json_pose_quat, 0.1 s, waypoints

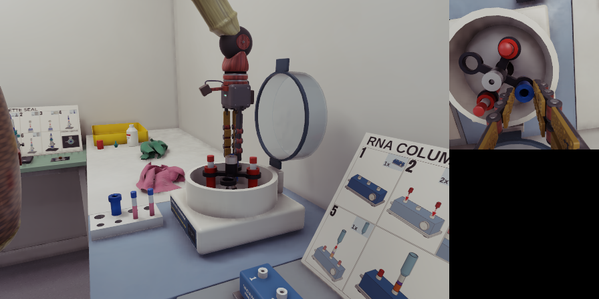R 673 -159 1002, 0 1 -100, 36 93 1, 32. Base. Camera 150 -755 1204, 61 75 -24, 77 -63 -1
{"arm": {"position": [0.673, -0.159, 1.002], "rotation": [0.003, -0.182, -0.983, -0.004], "gripper": 0.032}, "base": [0.000, 0.000, 0.000]}

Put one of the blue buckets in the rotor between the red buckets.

{"arm": {"position": [0.674, -0.160, 0.990], "rotation": [0.001, -0.182, -0.983, -0.004], "gripper": 0.029}, "base": [0.000, -0.001, 0.000]}
